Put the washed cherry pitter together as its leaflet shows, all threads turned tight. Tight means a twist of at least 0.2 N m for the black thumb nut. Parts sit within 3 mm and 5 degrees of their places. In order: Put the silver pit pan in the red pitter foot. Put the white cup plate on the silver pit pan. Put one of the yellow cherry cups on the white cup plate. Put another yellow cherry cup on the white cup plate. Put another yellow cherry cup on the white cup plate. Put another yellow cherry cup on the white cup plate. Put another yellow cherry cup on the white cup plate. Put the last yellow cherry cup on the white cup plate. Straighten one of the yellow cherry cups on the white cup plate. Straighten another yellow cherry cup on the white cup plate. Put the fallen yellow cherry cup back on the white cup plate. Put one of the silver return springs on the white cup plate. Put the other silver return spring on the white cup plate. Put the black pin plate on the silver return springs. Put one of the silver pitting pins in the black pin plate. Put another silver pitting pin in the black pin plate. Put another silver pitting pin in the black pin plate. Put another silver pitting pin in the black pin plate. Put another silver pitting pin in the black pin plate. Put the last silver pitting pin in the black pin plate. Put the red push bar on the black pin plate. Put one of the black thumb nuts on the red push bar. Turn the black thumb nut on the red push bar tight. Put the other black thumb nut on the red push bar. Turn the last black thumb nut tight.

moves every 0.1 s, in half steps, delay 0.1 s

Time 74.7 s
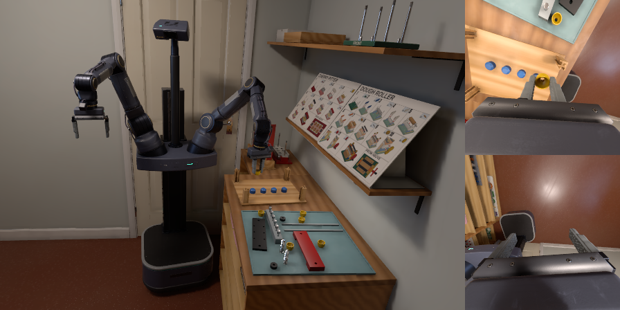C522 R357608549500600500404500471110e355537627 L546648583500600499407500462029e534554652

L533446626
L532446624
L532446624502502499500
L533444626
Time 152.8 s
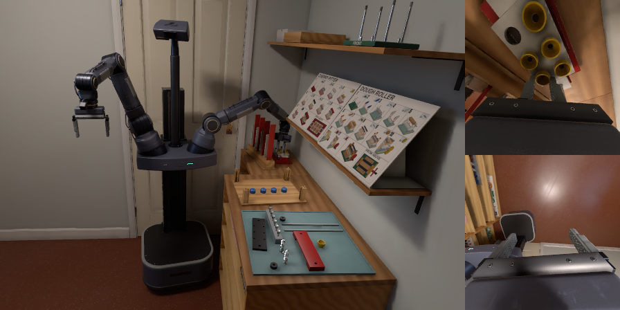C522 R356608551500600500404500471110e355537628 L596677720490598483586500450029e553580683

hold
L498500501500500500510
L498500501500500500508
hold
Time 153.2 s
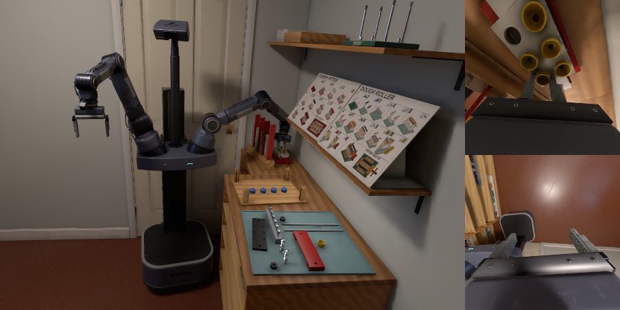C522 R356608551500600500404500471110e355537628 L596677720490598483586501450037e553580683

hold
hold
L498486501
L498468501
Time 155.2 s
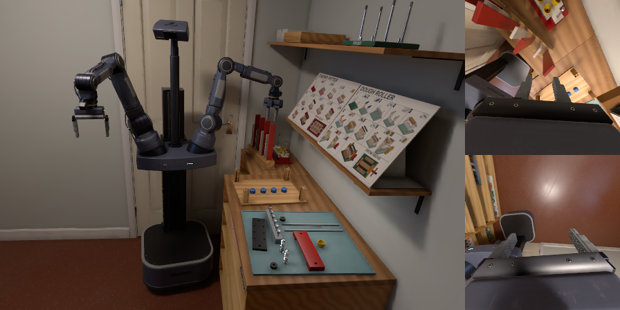C522 R356608551500600500404500471110e355537629 L568613680500600500579500438042e492534682

L489544377506508494500
L510550383508508493500
L521556384508508491500
L527560384506508492500
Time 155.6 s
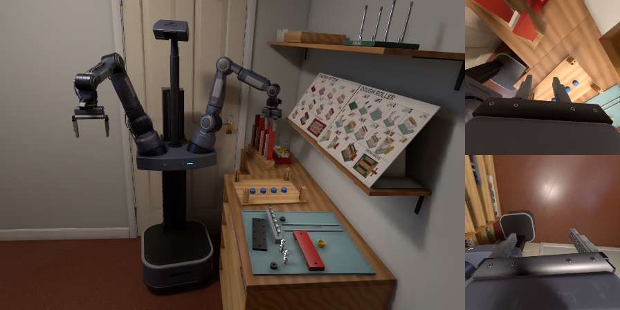C522 R356608551500600500404500471110e355537629 L567622658505600505575500434042e495535682

L530558387506508492500
L531558389506508494500
L531560384506508492500
L532558386506508492500
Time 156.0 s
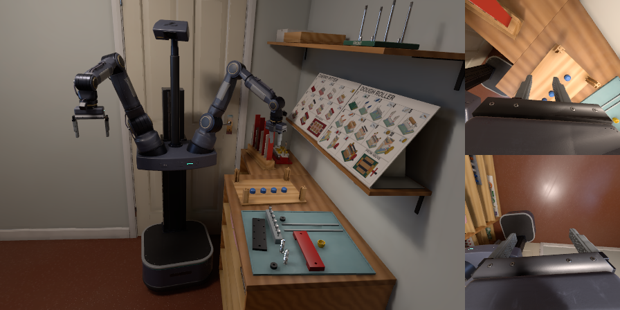C522 R356608551500600500404500471110e355537629 L574636630511599510571500429042e515540668

L531560384506508492500
L530558387506508492500
L531558389506506492500
L530558387508506491500e551566405
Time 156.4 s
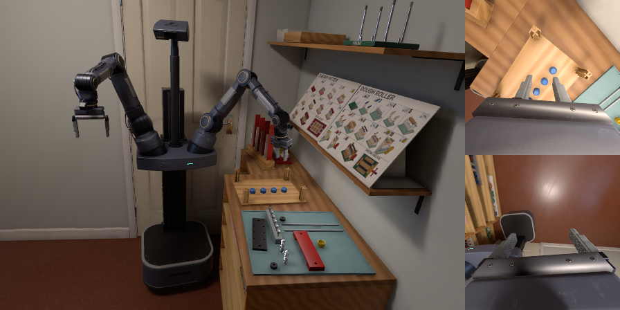C522 R356608551500600500404500471110e355537629 L580649605517597515567499425042e528551649

L531558389508508491500
L531558389506508492500
L532556393506508492500
L531552397506508492500
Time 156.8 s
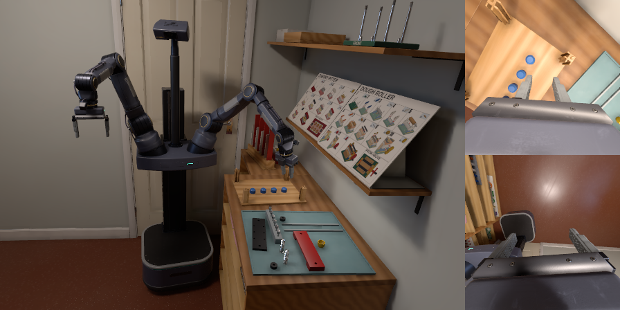C522 R356608551500600500404500471110e355537629 L587661581523595519562500422042e535568628

L525542416506506492500
L515528442503504495500
L510514472501502497500
L506502492
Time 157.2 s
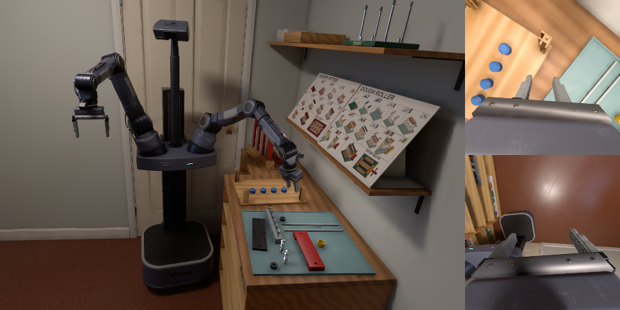C522 R356608551500600500404500471110e354537629 L590668568527594521560500420042e536580617

hold
hold
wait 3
L501500504
hold
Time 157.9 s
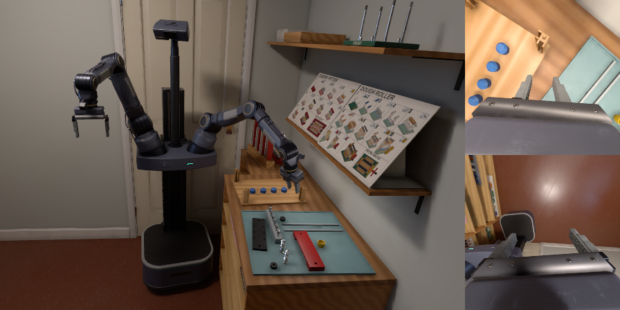C522 R356608551500600500404500471110e355537629 L590668567527594521560500420042e536581616

hold
L499498503
hold
B501500500
B507499500
B517497501
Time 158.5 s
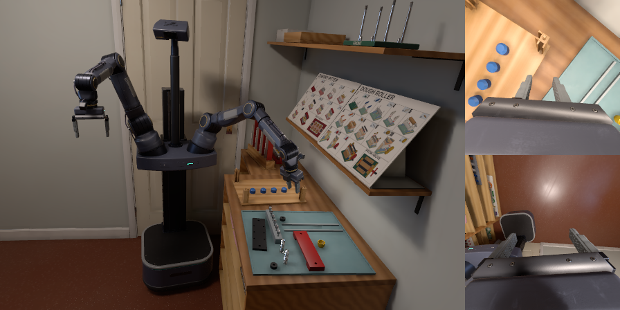C522 R356608551500600500404500471110e355537628 L591668568527594521560500420042e536581615

B529494501
B540492501
B549490501
B557489502
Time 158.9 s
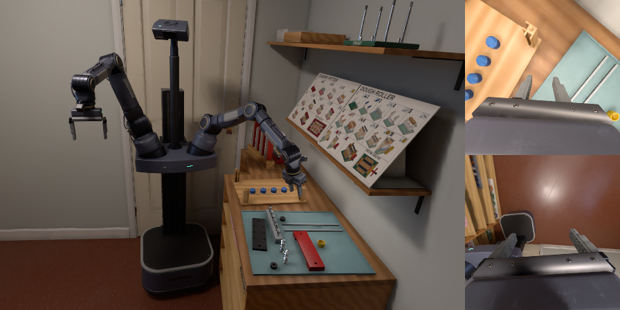C522 R358608540500600500404500471110e356537617 L592668557527594521560500420042e537582605

B562488502
B564487502
B567487502
B563488502
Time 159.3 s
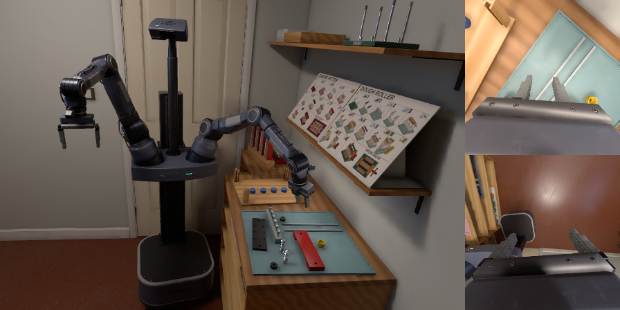C522 R361608510500600500404500470110e360537584 L596668528527594521561500420042e541582573

B561488501
B554489501
B549490501
B538493501
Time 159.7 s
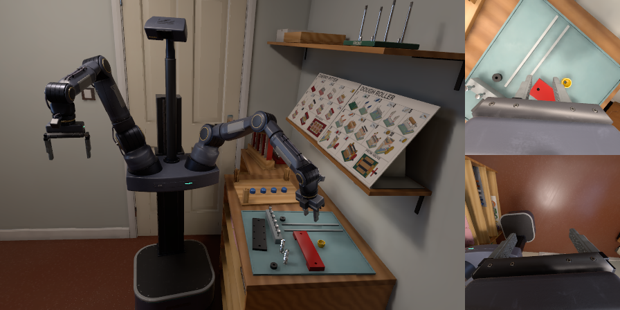C522 R364608484500600500405500470110e362537560 L599668504527594521561500421042e543581550

B528495501
B516497501
hold
hold
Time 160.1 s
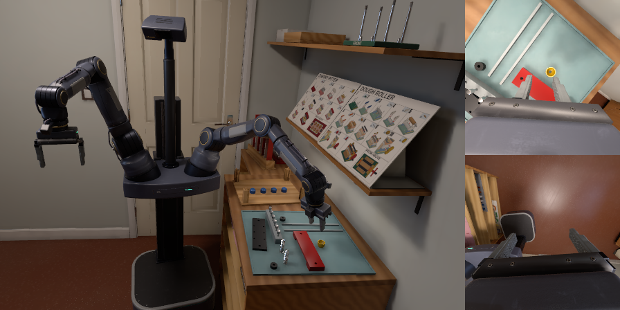C522 R366608474500600500405500470110e363537552 L600668494527594521561500421042e544581542

hold
hold
hold
hold
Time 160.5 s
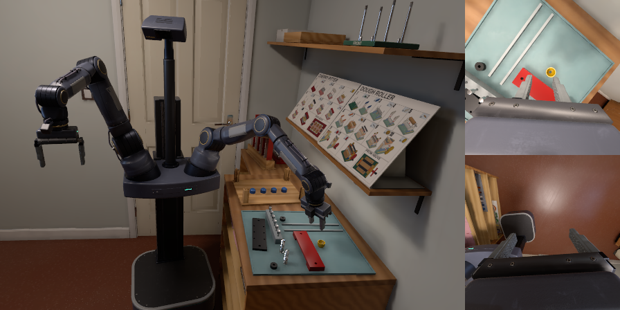C522 R366608474500600500405500470110e363537552 L600668495527594521561500421042e544581542

hold
L507508502
L515522499
L527540498
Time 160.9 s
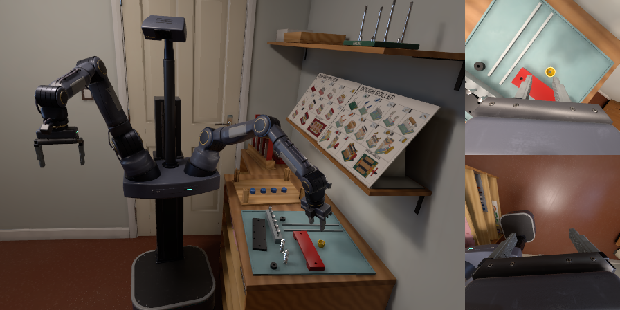C522 R366608474500600500405500470110e363537552 L601669494527594521561500421042e545582542

L535548497500502500500
L533542498
L523530499
L511514501
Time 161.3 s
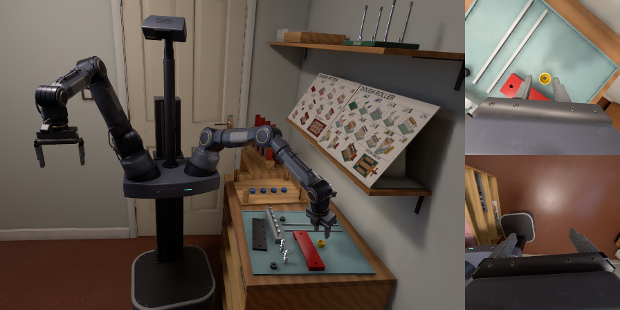C522 R366608474500600500405500470110e363537552 L607678493527594521561501421042e547593539

hold
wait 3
L498498501
hold
L496498501
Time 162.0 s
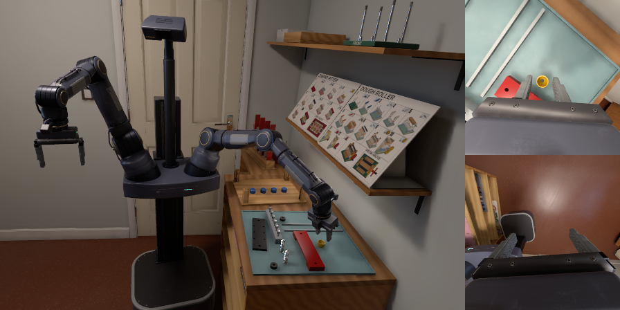C522 R366608474500600500405500470110e363537552 L609680493527594521561500420042e548595538

hold
hold
hold
L500514500
L500528500
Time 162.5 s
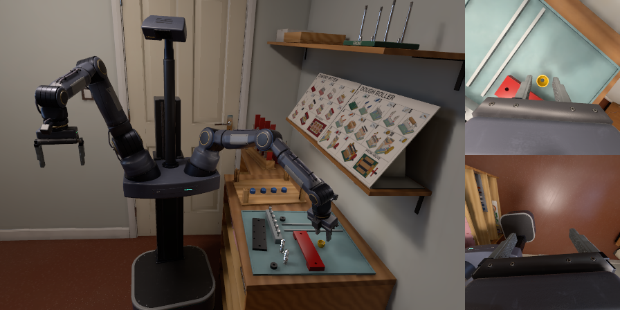C522 R366608474500600500405500470110e363537552 L608680493527594521561500420042e548596538

L501538502
L501532502499500498479
L498522501
L498508501
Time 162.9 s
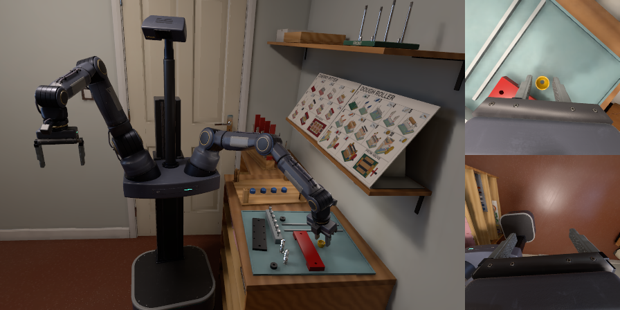C522 R366608474500600500405500470110e363537552 L609687493527594521561500420042e548600537

hold
hold
hold
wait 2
L499480503500500500490
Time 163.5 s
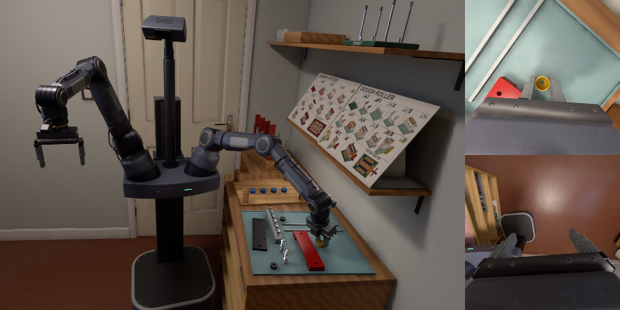C522 R366608474500600500405500470110e363537552 L609688493528594521561500420029e548600537

L497460505
L492436515
L488422527500498500500
L485428539498488501500
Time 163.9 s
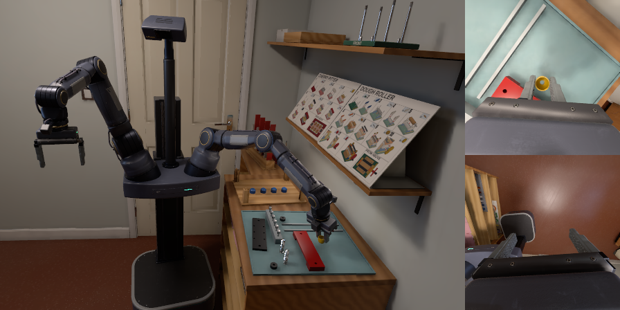C522 R366608474500600500405500470110e363537552 L608679495528594521560500420029e547589540

L481446551501478502500
L471454573501468502500e495436544
L462448595500462500500e490418558
L454444610500460500500e484412566
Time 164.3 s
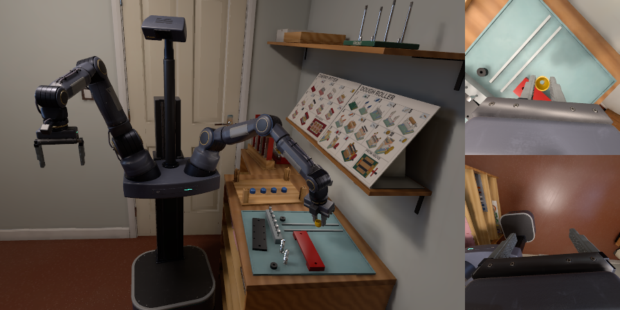C522 R366609474500600500405500470110e363537552 L603667507523594525574500432028e546574550

L452440617501458502500
L451440619501456502500
L451440619503456501500
L452440617503456501500
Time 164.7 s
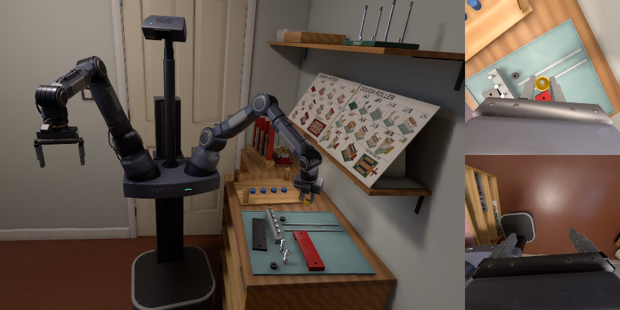C522 R366608474500600500405500470110e363537552 L593655531515594530590500457028e539556565

L452440617500456500500
L451440619500456500500
L452440617501458502500
L452440617501456502500
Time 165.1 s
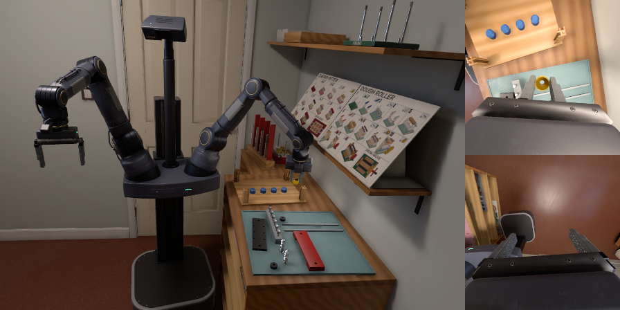C522 R366608474500600500405500470110e363537551 L583643555505594534599499487028e529544582

L452440615501456502500
L450438617501456502500
L452440617503458501500
L452440615502456499500
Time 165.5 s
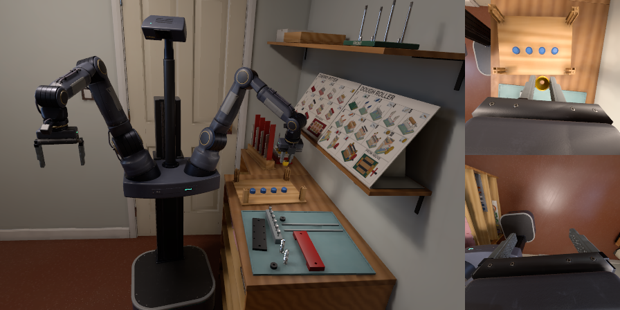C522 R366608474500600500405500470110e363537551 L574630579494594533598500518028e517538598

L452440617502456499500
L453440612501458502500
L453440612501458502500
L453440612500458500500
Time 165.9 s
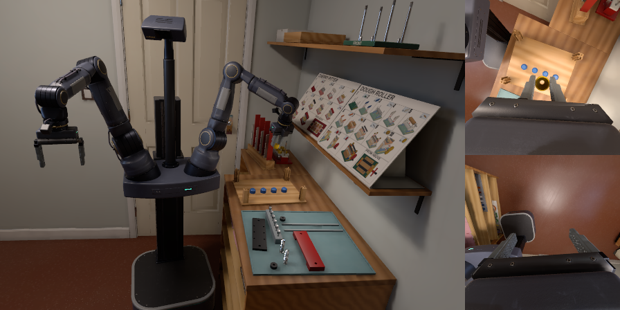C522 R366608474500600500405500470110e363537551 L565619600485594531589500545028e506536608

L453440612500458500500e442496517
L456442609503460501500
L460448597503464501500
L471462573503472501500
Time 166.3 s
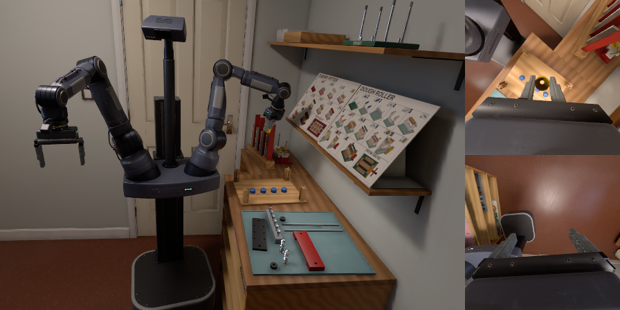C522 R366608474500600500405500470110e363537551 L554606626475594524569500572028e491535613

L481476546501482502500
L491488524
L498496507500498500500
hold
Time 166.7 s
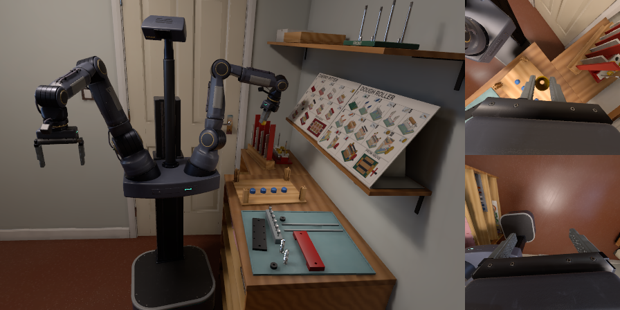C522 R366608474500600500405500470110e363537551 L550601635472594521561501579029e490534612

hold
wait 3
L502502499
hold
hold
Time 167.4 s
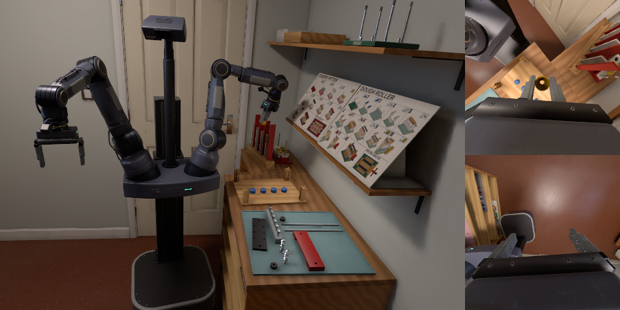C522 R366608474500600500405500470110e363537551 L551601634472594521561500580029e491534612

hold
B497501500
B490502500
L499500504 B479504500
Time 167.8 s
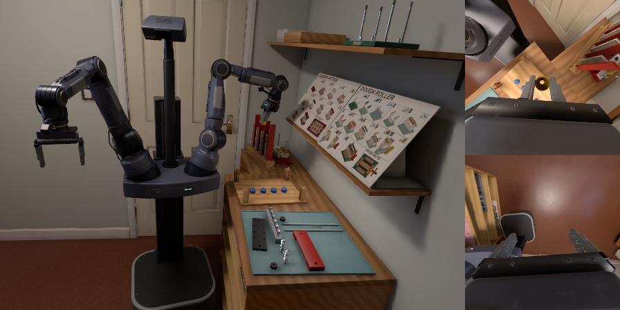C522 R366608474500600500405500470110e363537552 L551601634472594521561500580029e491534612

B468506500
B458508500
B449510500
B441512500
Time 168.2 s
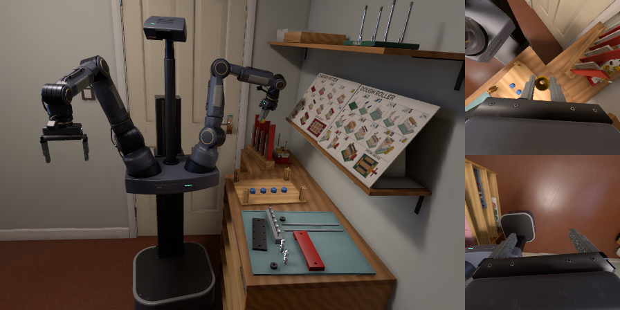C522 R364608487500600500405500470110e362537564 L549601647472594521561500580029e489534625

B438513499
B434513499
B433513500
B433513500
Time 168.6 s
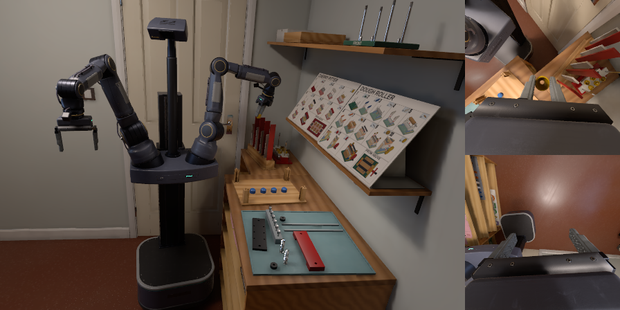C522 R361608517500600500405500470110e358537598 L546602677472594521561500580029e486534658

B436513500
B442512500
B449510500
B456508499
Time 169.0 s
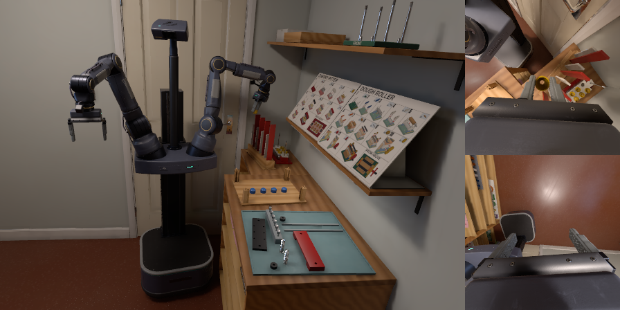C522 R358608544500600500405500470110e355537623 L543602704472594520561501580029e483534684

B466506500
B477505500
B488503500
hold
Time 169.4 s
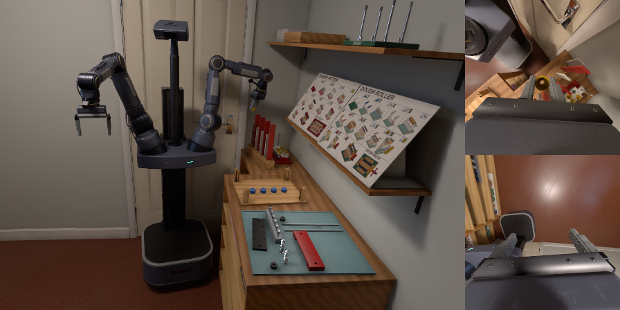C522 R356608558500600499405500470110e354537634 L542602717472594520561501580029e482534695

hold
hold
hold
hold
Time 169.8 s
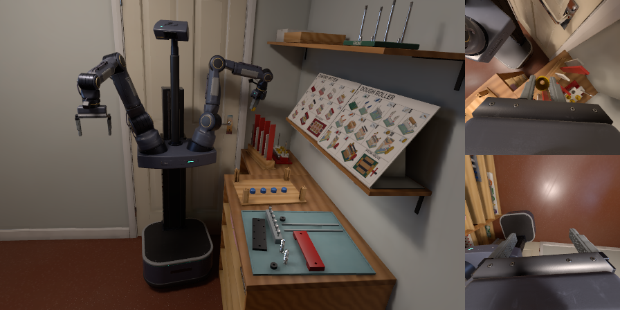C522 R356608557500600500405500470110e354537634 L542602717472594521561500579029e482534694

hold
hold
L515502508
L535506518
